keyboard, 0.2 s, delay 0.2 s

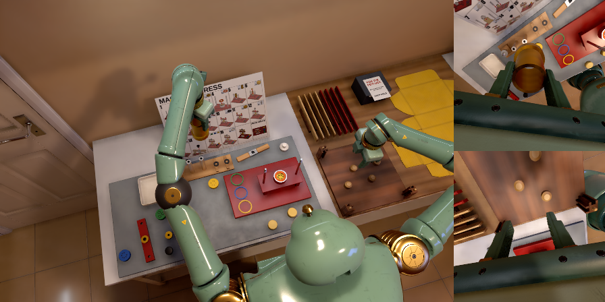R 413 1057 473, 0 100 0, 15 0 -99, 52. L -138 863 517, -1 100 0, 85 0 -52, 45. Base. Camera 1240, -5 90 43, 100 5 0

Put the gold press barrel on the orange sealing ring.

L> d45 f5 s5 x11
